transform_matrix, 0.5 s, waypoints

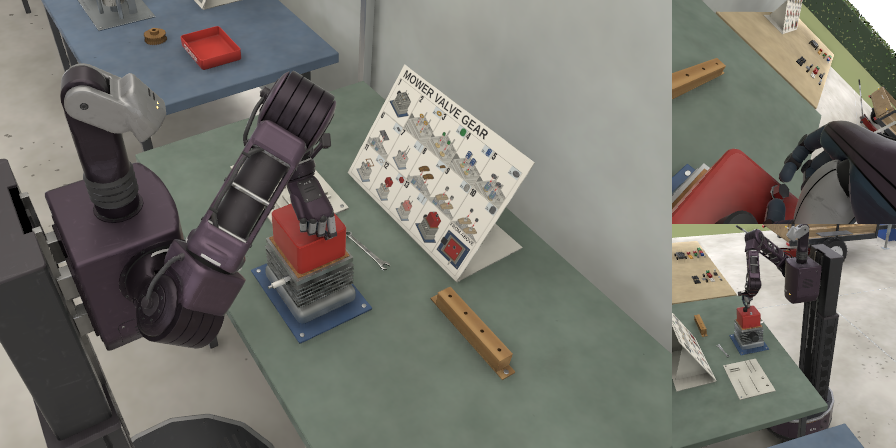R 377 3 210, 0 -1 -100, 0 -100 1, 10, tips 15 22 91, 17 51 91, 6 38 53, -9 35 47, -18 35 43. Base. Camera -36 -748 1080, 37 61 -70, 86 -51 1
matrix: 1.000 0.000 -0.001 0.377 0.000 -1.000 -0.008 0.003 -0.001 0.008 -1.000 0.210; gripper: 0.010; thumb: 0.015 0.022 0.091; index: 0.017 0.051 0.091; middle: 0.006 0.038 0.053; ring: -0.009 0.035 0.047; little: -0.018 0.035 0.043
base: 0.000 0.000 0.000

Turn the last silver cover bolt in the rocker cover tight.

matrix: 0.455 0.890 0.004 0.381 0.890 -0.455 -0.004 0.003 -0.002 0.005 -1.000 0.210; gripper: 0.008; thumb: 0.015 0.024 0.091; index: 0.015 0.054 0.091; middle: 0.006 0.036 0.061; ring: -0.008 0.033 0.053; little: -0.018 0.033 0.048
